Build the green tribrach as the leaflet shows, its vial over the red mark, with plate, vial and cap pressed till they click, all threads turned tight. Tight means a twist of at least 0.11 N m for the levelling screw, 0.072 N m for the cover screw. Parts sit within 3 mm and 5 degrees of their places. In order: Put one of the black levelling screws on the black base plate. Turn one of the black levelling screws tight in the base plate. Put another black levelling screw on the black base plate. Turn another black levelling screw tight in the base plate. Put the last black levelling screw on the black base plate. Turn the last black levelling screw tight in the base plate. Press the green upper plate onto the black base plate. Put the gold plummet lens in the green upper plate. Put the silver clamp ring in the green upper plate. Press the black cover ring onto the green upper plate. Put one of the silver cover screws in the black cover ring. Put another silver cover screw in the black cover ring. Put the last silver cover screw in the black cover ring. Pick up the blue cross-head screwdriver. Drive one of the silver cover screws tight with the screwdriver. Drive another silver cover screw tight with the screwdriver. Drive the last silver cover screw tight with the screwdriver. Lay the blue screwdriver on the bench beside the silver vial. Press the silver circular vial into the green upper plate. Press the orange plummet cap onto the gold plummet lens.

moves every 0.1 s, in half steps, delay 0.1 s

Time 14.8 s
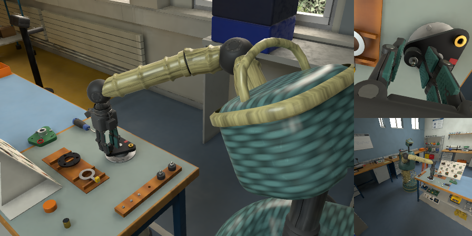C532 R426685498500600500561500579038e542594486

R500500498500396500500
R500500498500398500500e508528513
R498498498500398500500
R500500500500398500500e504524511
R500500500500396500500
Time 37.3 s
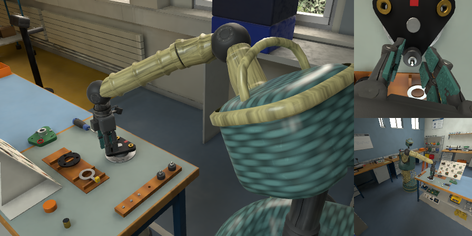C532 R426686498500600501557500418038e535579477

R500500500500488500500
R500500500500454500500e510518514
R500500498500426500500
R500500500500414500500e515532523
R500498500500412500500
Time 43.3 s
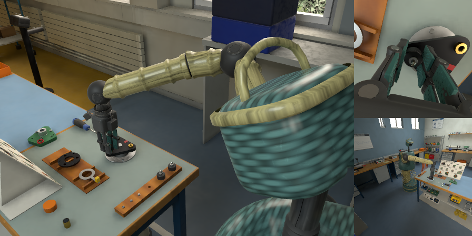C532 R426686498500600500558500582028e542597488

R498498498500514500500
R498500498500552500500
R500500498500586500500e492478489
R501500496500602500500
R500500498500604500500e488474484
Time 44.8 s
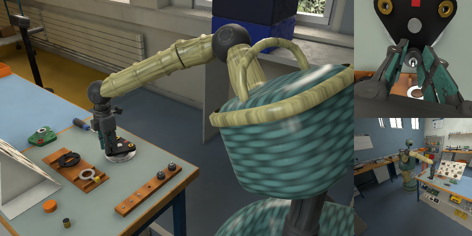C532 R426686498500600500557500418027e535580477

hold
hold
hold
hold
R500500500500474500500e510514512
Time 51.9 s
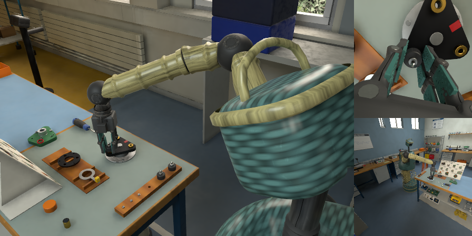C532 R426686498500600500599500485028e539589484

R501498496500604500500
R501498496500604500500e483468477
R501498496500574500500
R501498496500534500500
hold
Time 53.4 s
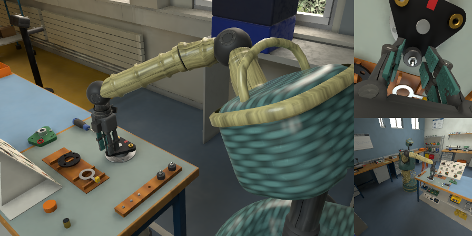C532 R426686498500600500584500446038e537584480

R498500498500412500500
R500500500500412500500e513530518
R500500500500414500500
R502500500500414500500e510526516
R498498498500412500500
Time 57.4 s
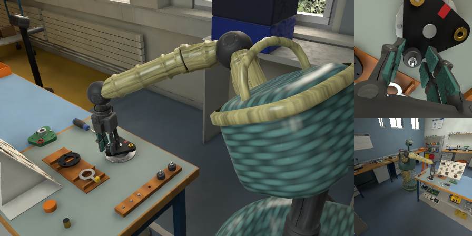C532 R426686498500600500595500469038e538586482

R498498498500412500500
R500500500500412500500e510528516
R500500500500414498500
R500500498500414498500e508526513
R500498498500422500500
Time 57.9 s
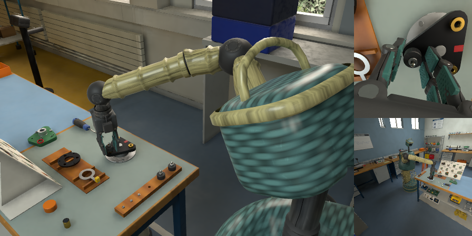C532 R426686498500600500586499551038e541593486

R500500500500434500500
R498500500500456500500
R498498498
hold
R500498498500500500462
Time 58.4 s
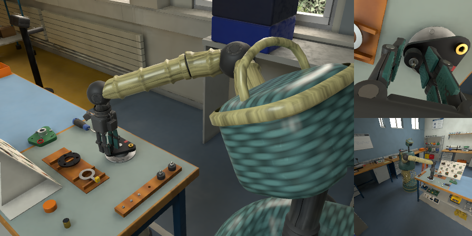C532 R426686498500600500558500582038e542597488

R500500500
hold
hold
R500500498500502500500
R500500498500530500500e500500500
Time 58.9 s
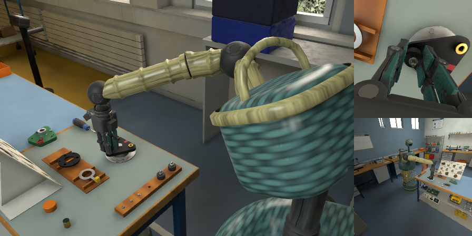C532 R426686498500600500558500581027e542597488

R500500498500572500500
R500500498500598500500e492478489
R501500496500604500500
R501500496500604500500e488472484
R500500498500606500500
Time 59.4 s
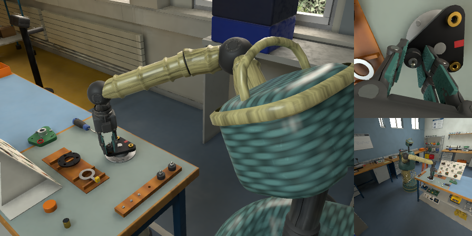C532 R426686498500600500597500523028e541593486

R501500496500604500500e485470481
R501500496500604500500
R501500496498604500500e483468479
R501498496500604500500
R501498496500574500500e487476482
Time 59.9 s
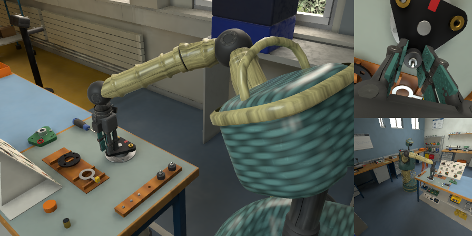C532 R426686498500600500574500433028e537584481

R501498496500532498500
hold
hold
R503498496500504500515
hold
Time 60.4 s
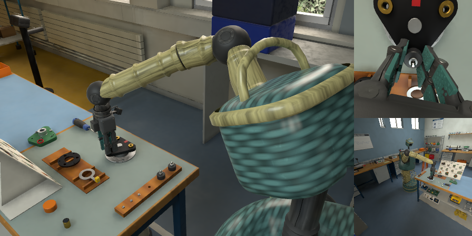C532 R425686498500600501558501418027e536581478

hold
hold
R498500500
hold
hold
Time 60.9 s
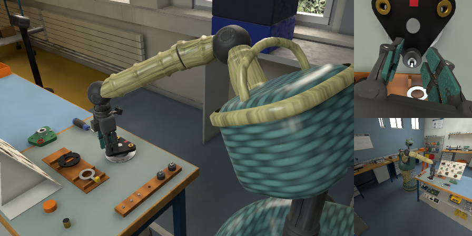C532 R426686498500600500557500418042e536581478

R500476498
R500450498500496500504
R509426491500476500500e531484497
R523418483500454500500e548488504
R545446473500428500500e565496513
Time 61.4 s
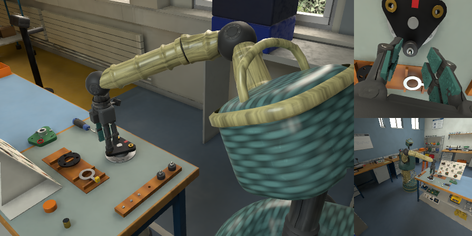C532 R427674497500600501567500426046e539578477

R563482460498408498500e576510520
R566506458498402498500e575526526
R563512460500400498500e571532526
R559514461500400498500e565534525
R557516463498400498500e561536522
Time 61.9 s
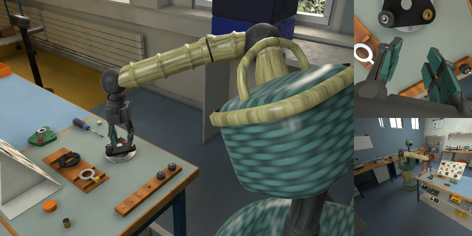C532 R443671486500600501600500504046e559582482

R557516463498400498500e558536519
R557514463498402498500e558538517
R557514461500402498500e558538516
R559516461500400500500e559540514
R563516460498402498500e561540512
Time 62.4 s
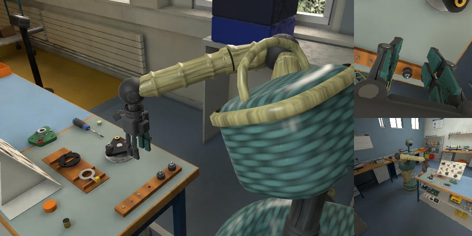C532 R461675475499600501545500589046e579594488

R566516458498406498500e560538508
R559518459500422498500e556538507
R552518464500440498500
R532520477498464498500
R514518490498484500500
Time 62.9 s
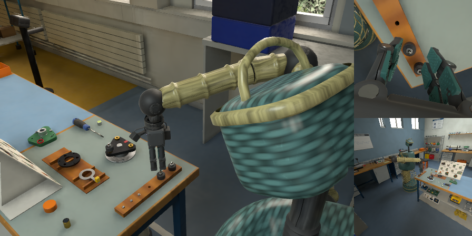C532 R476680466500600501482499598046e593603490

R505512495498494500500
hold
hold
hold
R498500500
hold
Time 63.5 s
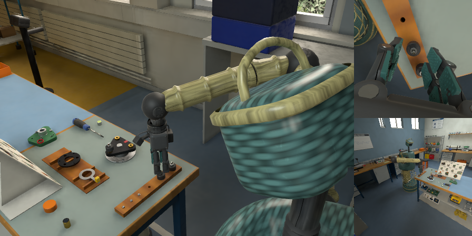C532 R477682465500600500479500598046e593604490

R498500500
R498500500
hold
hold
R500518500
R502536500
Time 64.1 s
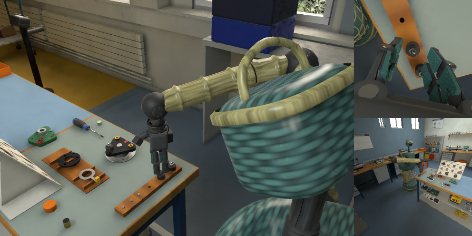C532 R476682465500600500479500598046e593604490

R502542500
R500538500502500500500
R500530498e493512505
R500520498e495512503
R500510500500500500500
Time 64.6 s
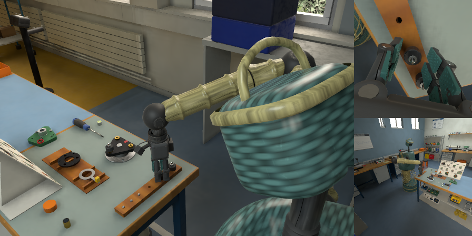C532 R477692465500600500479500598046e591607491

hold
hold
R498498498500500500460
R498498500500500500460
R500500500500500500460
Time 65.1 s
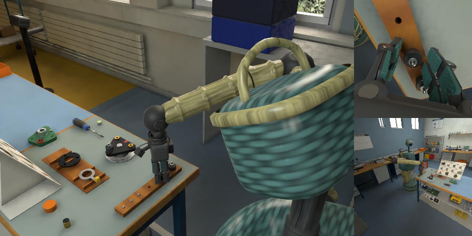C532 R477693465500600500479500598043e591607492

R500500498500500500466
hold
hold
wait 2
R500484500
R500466500500498500500
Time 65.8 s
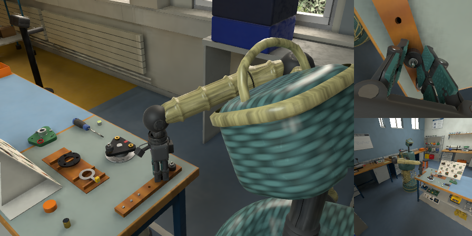C532 R477693465500600500479500598027e591607492

R498442500500492500500
R495426505500480498500e505482493
R480426523500454498500e492484497
R463438543500428498500e478486500
R453460555500414500500e465490502
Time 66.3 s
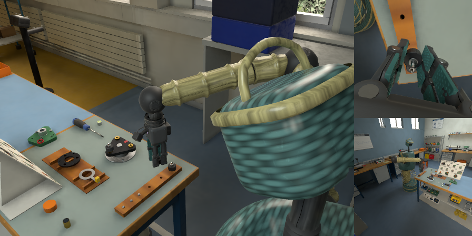C532 R474676469500600500454500589027e592604490

R452480559500412500500e463498506
R454488557502412500500e460502508
R455490555502412500500e460504508
R455492555500410500500e461504506
R455492555500410500500e459504505
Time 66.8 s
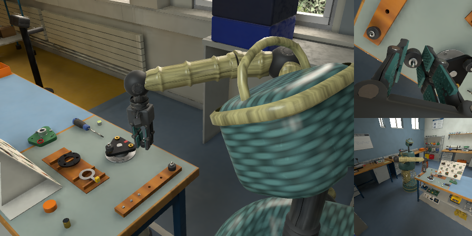C532 R459671487501600499401501515027e579603492

R452492557502412502500e459506505
R450492559502414502500e455506505
R452498557502420500500e455508505
R460514548502432500500e461514506
R472530534502448500500
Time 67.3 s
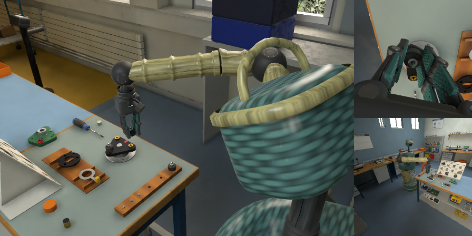C532 R447670501501600500415500447027e569604493

R487532516502470502500
R497524504502486502500
R500512498
hold
hold
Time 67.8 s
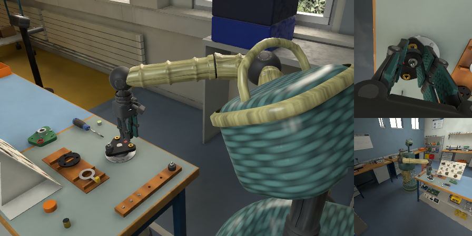C532 R445676505500600501428500430027e565607494

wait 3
R500498498
hold
hold
R500500498
R502512500
R502526500
R500530500
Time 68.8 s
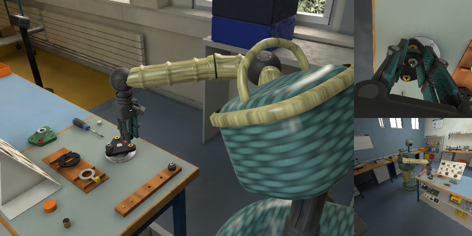C532 R445678505500600500428500431027e565608494

R500526500
R500520498
R500514498
R500510498e499510504
R500510498
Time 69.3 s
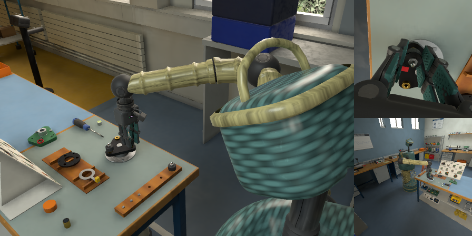C532 R445684505500600501428500431027e565610495

hold
R500504498
hold
hold
R500504498500542498500
R500504498500586500500e496492497
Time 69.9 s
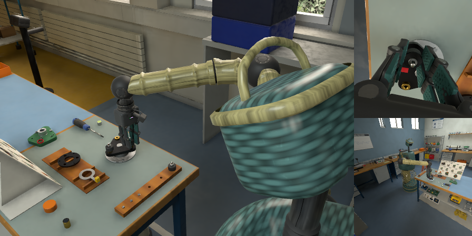C532 R445685505500600500425500434027e565611495

R500504498500600500500
R502504498498600500500
R502504498500600500500e497486495
R502504498500600500500
R502504498500600500500e497488495
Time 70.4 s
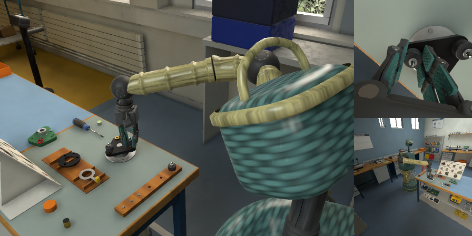C532 R445685505500600501402500521027e564607494

R502504498500602500500
R502504498500602500500e497486495
R502504498500600500500
R502504498500602500500
R502504498500604500500e495482493
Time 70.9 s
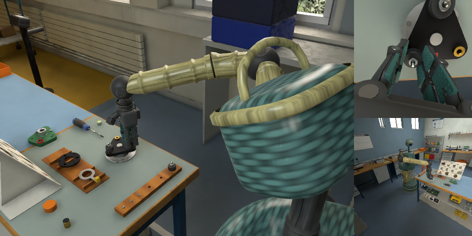C532 R445685505500600500471500596027e562600492

R502504498500604500500
R502504498500606500500e495480491
R503504496500606500500
R503504496500606500500e493478491
R503504496500606500500
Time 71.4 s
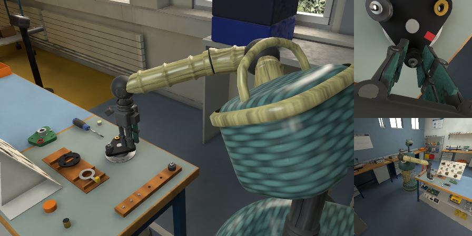C532 R445685505500600500556500583027e561596490

R503504496500606500500e490476488
R503504496498606500500
R503504496498606500500e488472486
R503504496500606500500
R501504496500604500500e484470483
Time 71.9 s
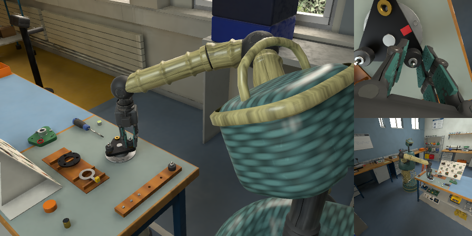C532 R445685505500600501599500486027e557586485

R501504496500604500500
R501504496500606500500e483468479
R501504496500582500500
R501504496500540500500
hold
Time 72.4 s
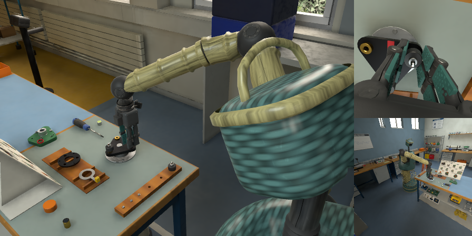C532 R445685505500600500562500422027e554579481

hold
R501502496500500500511
R501500496500492500500
R501498496500454500500e512518512
R500498498500414500500
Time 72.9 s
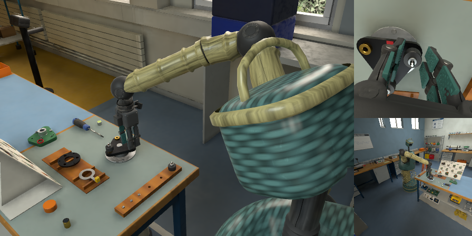C532 R445685505501600500567500426038e554579481

R502500500500398500500e519536523
R500500500500396500500
R498500500498398500500e515534519
R498498498500398500500e513536518
R500500500500396500500
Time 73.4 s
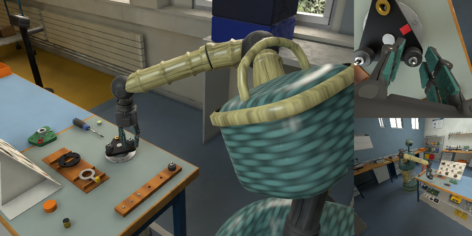C532 R445685505500600500599500513038e558588486

R500500500500396500500e510528514
R500498498500398498500
R500500498500398498500e508526511
R498500498500396500500
R500500500500396500500e508526511
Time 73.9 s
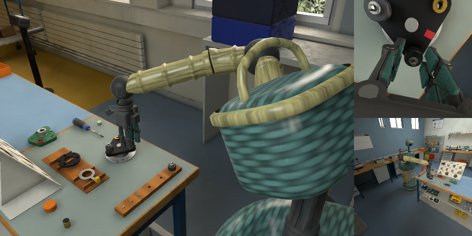C532 R445685505501600500533500594038e561597490

R500498500500398500500
R500500498500398500500e507522509
R498500498500396500500
R500500500500396500500e505524509
R500500500500398500500
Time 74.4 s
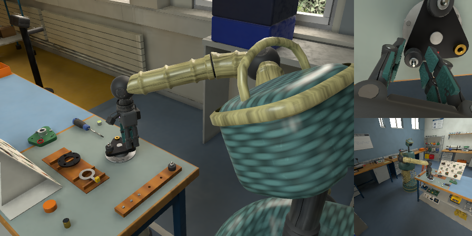C532 R445685505500600500439500579038e563603493

R500500498500398500500e503518507
R500498498500398498500
R500498498500398498500e503520507
R498498498500396500500
R500502500500396500500
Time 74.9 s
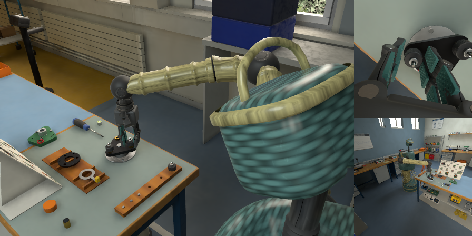C532 R445685505501600500400501492038e564608494

R500498500500400500500e503514505
R500498498500416500500
R500500498500436500500
R498500498500464500500
hold
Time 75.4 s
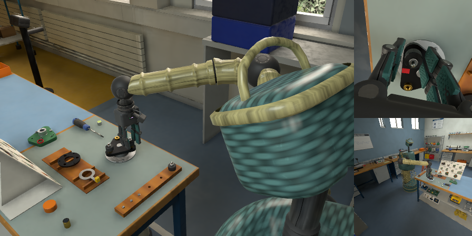C532 R446685505500600500427500432038e565610495

hold
R500500500500502500462
hold
hold
hold
R500498498500506500500
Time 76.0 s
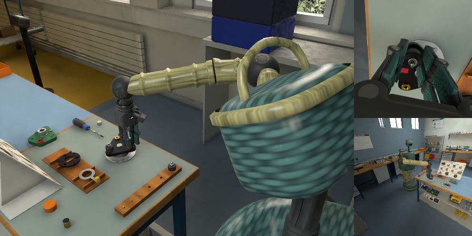C532 R445685505500600500428500431027e565610495

R500498498500542500500e500500500
R500498498500580500500
R500498498500596500500e497486495
R500498498500600500500
R502498500500600500500e499488496
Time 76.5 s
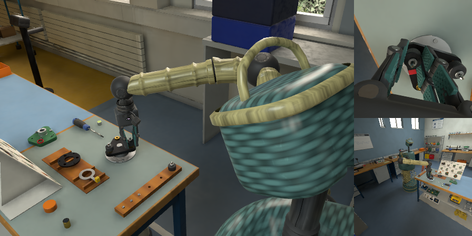C532 R445685505500600500401500484027e564607494

R502498498500598500500
R502498498500600500500e499486496
R502498498500600500500
R502498498500600500500e499484494
R502498498502598500500
